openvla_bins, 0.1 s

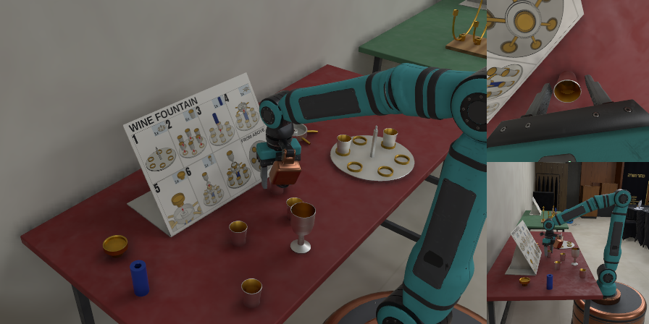R 94 55 1467, 1 83 55, 97 -14 20, 64. Camera 899, -1 -83 -56

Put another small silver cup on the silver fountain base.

128 128 128 128 128 128 67
